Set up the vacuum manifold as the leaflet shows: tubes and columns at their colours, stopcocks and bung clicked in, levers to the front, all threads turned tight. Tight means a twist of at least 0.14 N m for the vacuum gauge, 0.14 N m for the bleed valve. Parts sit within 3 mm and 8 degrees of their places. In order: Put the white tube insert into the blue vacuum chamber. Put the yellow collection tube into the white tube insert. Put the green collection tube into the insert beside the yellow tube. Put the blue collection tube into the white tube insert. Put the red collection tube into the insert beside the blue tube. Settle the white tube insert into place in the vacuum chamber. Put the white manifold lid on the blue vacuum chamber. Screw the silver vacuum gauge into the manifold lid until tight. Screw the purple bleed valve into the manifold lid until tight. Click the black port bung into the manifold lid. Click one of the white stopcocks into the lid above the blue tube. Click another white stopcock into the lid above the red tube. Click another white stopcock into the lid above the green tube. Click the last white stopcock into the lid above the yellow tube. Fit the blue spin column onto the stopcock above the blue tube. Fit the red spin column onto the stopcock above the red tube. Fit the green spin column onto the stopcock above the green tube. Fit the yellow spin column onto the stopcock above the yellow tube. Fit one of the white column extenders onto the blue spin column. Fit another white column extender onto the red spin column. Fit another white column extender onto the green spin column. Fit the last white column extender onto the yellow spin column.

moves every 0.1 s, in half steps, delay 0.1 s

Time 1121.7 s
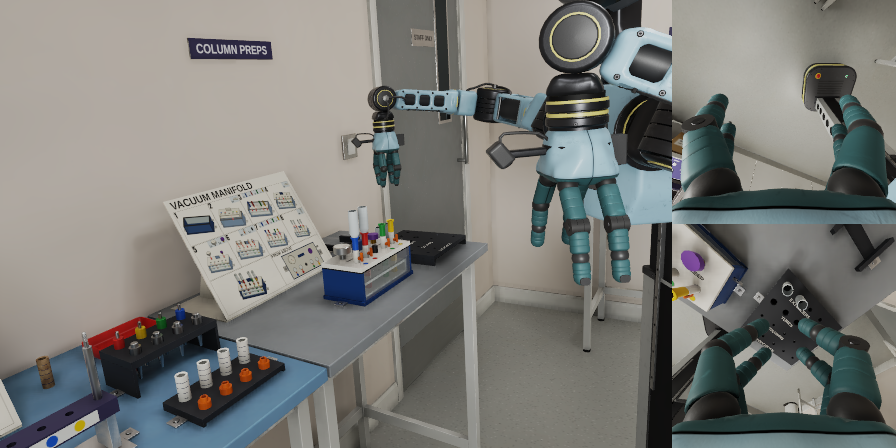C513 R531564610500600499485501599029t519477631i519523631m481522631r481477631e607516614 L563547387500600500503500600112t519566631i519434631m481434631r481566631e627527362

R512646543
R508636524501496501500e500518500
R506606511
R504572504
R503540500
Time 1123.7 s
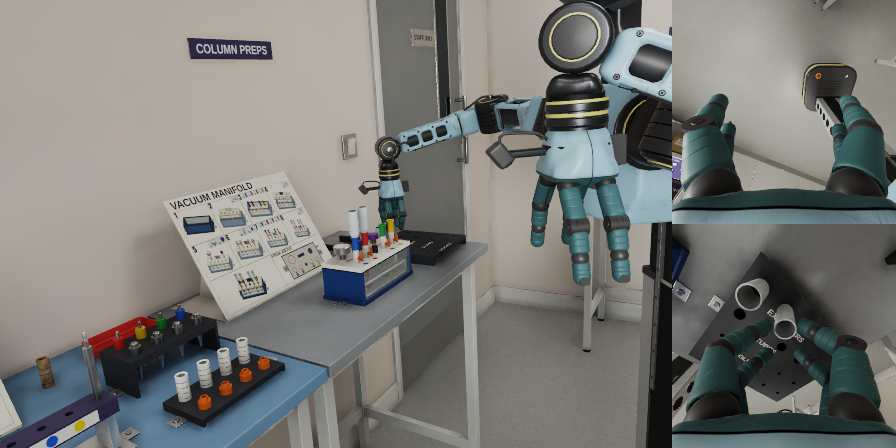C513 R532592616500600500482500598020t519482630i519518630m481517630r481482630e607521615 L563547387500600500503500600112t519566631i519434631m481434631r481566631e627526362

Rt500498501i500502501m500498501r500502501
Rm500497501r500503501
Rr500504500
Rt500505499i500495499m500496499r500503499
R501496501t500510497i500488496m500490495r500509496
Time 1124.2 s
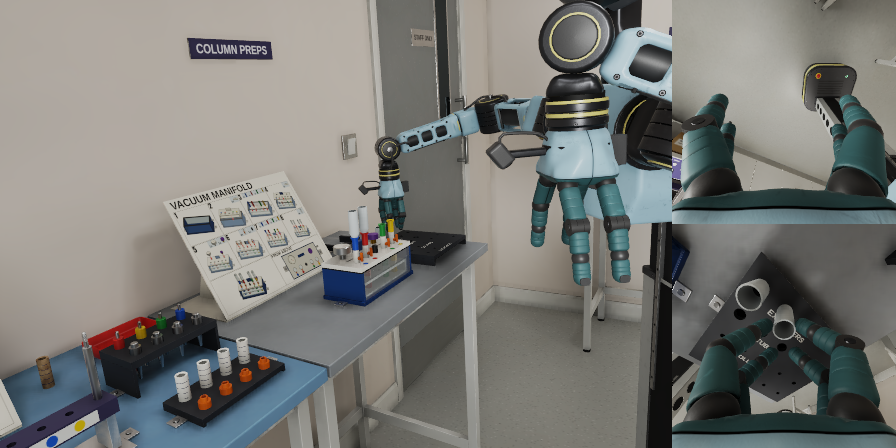C513 R532592616500600500482500598022t519481631i519519631m481512631r481486631e607521615 L563547387500600500503500600112t519566631i519434631m481434631r481566631e627526362

R503474500t500505500i500495500m500500499r500501500
R501448499t500503499i500495498m500496499r500503499
R501410490500502500500t500507497i500487495m500491497r500508497
R499382477500504500500t500512495i500479491m500484493r500515493
R498368455500506500500i500481492
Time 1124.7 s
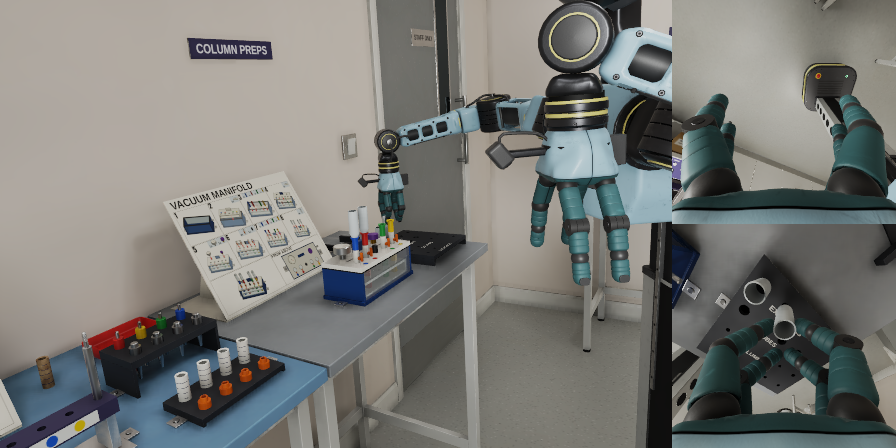C513 R532582615500600500483500598016t519484631i519517631m481505629r481492629e608519615 L563547387500600500503500600112t519566631i519434631m481434631r481566631e627526362

R496370429500506500500t500512495i500480492m500487493r500513494
R493388400499506499500e475462489
R489410377500508497500
R488438360500508497500
R488460349499508499500
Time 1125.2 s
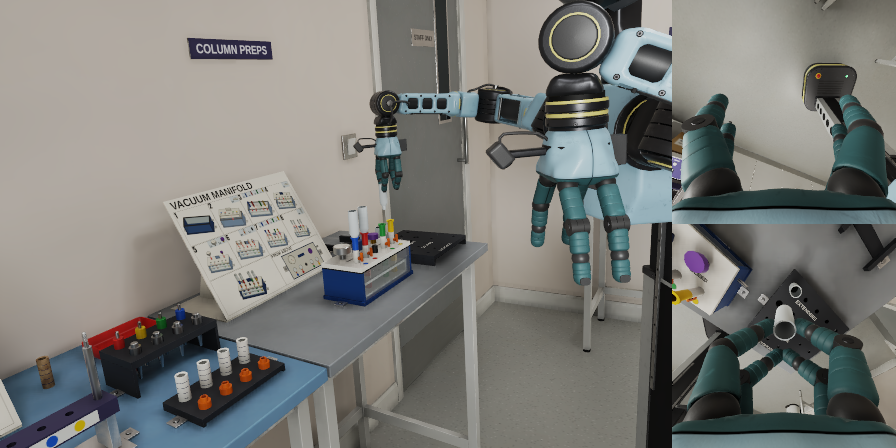C513 R530558596500600500488500599016t519485630i519517631m481504628r481493629e603512613 L563547387500600500503500600112t519566631i519434631m481434631r481566631e626526362

R489476345499506499500
R489486345499508499500e434460460
R490496356e434462454
R492506372497504500500
R495518410
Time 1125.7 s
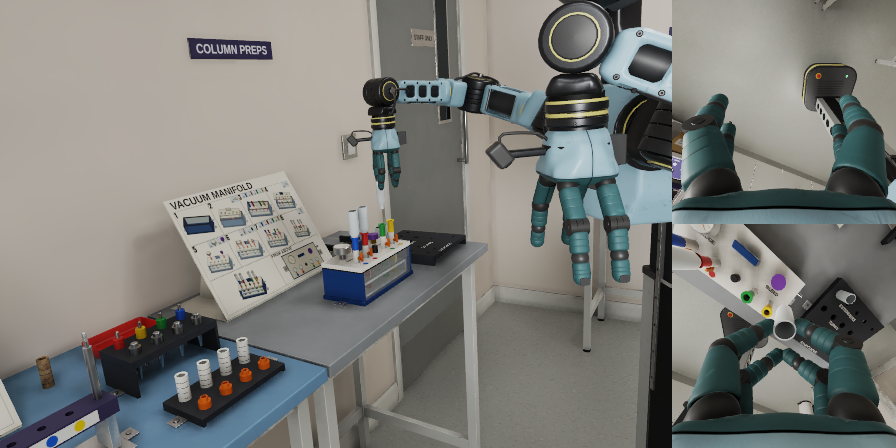C513 R526554564500600501493499600016t519485630i519517631m481504628r481493629e589504604 L563547387500600500503500600112t519566631i519434631m481434631r481566631e627527362

R499524448497502500500
R502520480
hold
R503502500
R503500500499500501500
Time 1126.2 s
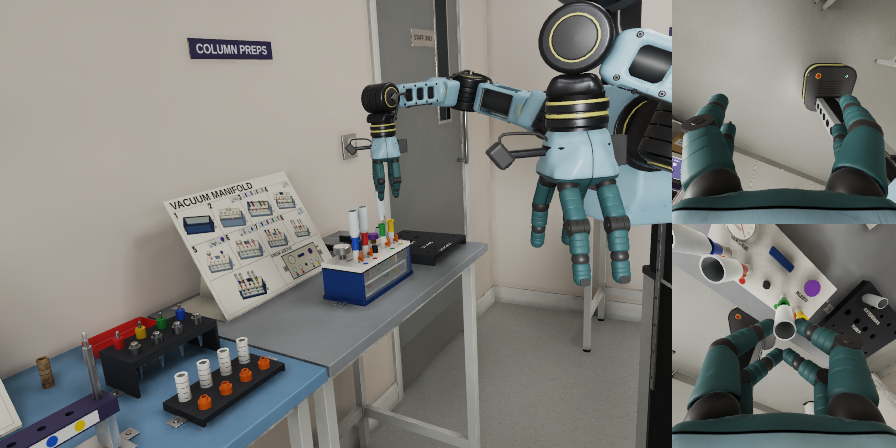C513 R526558555501600500494500600016t519485630i519517631m481504628r481493629e586504602 L563547387500600500503500600112t519566631i519434631m481434631r481566631e627527362

hold
hold
R500504500
R500508500501500499500
R500516500
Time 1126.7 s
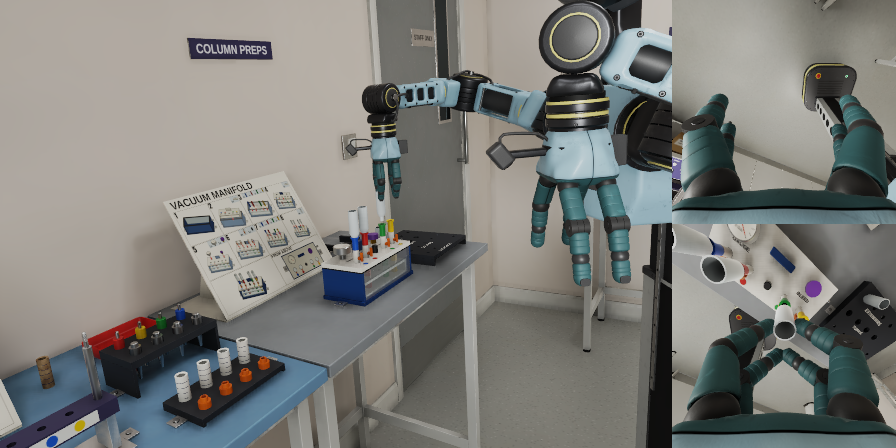C513 R525558555500600500494500600016t519485630i519517631m481504628r481493629e586504602 L563547387500600500503500600112t519566631i519434631m481434631r481566631e627527362

R500520500
R501522501
R501520501
hold
hold
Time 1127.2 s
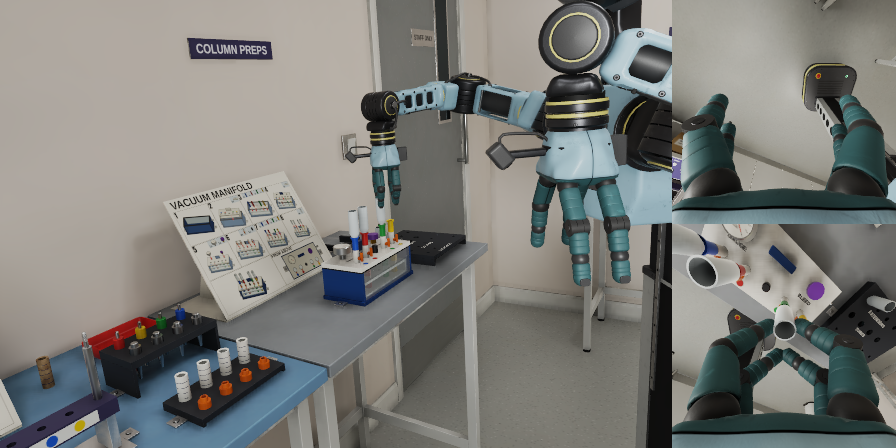C513 R525563555501600501494499600016t519485630i519517631m481504628r481493629e585505602 L563547387500600500503500600112t519566631i519434631m481434631r481566631e627527362

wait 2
Rt500506498i500489496m500494497r500507497
Rt500499500i500500501m500501500r500501500
Rt500498500i500502500m500502500r500498500
Rt500496500i500504500m500504500r500496500
Rt500493500i500507499m500512501r500490501
Rm500513501r500489501
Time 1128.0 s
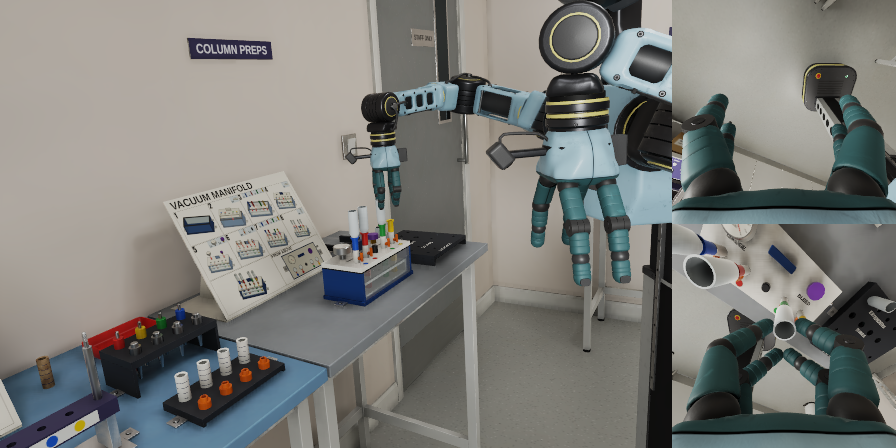C513 R525563555501600501494499600022t519481631i519520631m481508629r481490629e585506602 L563547387500600500503500600112t519566631i519434631m481434631r481566631e627527362

Rt500498501i500502500m500512502r500490502
R503494500i500499500
R503476500t500501500m500504501r500496501
R506458505
R517454523501498501500
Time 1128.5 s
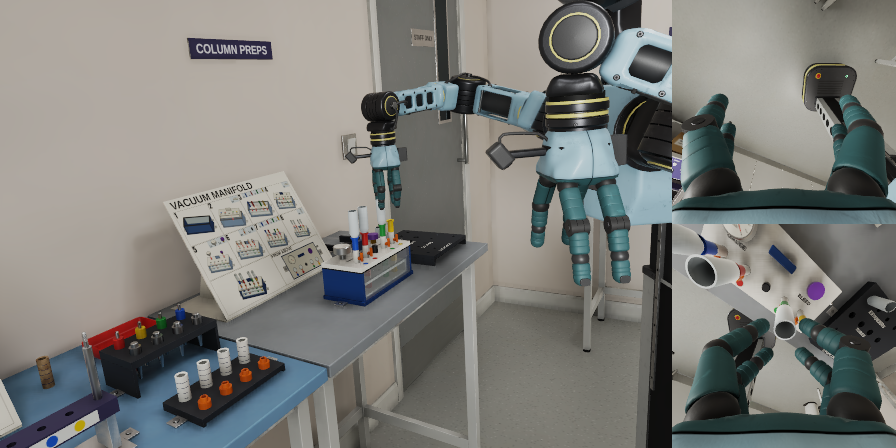C513 R525561555501600501494499600029t519478631i519523631m481521631r481479631e585505602 L563547387500600500503500600112t519566631i519434631m481434631r481566631e627527362

R531464547m500501500
R550490582500496500500
R560514613500494500500
R547532639499492499500e592546553
R521538650499492499500
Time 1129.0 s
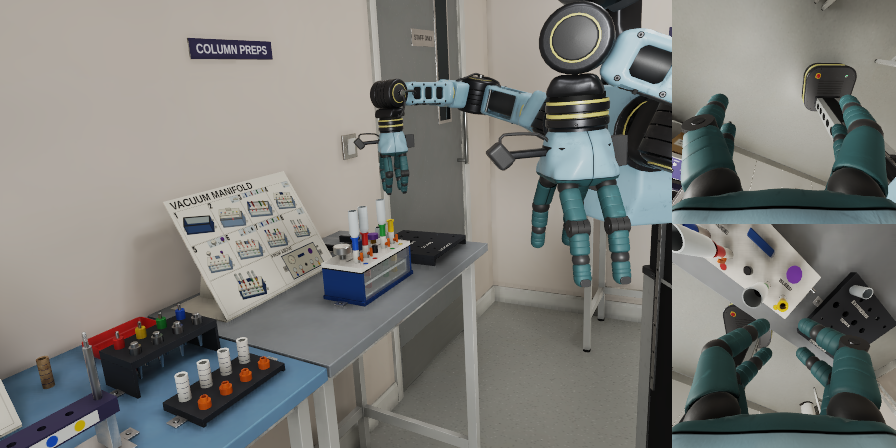C513 R533557569500600501491499600029t519478631i519523631m481522631r481478631e600510611 L563547386500600501503499600112t519566631i519434631m481434631r481566631e627527362

R487542652500492500500
R462550646501492499500
R453576627503492500500
R457602604503492500500
R471622571
